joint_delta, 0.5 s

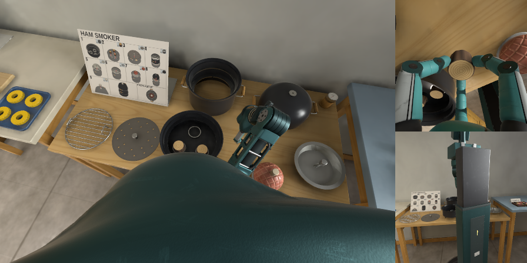R joints 50 13 119 32 -102 142, 364 -246 128, 1 -1 -100, -100 -6 -1, 42, tips 0 -29 152, 25 15 151, -26 15 152. Torso joints 642. Base. Camera 91 -11 776, 44 -8 -89, -17 -99 0

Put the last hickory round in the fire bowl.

R344596478533418524485t500514494i481489492m519489491 B500500500
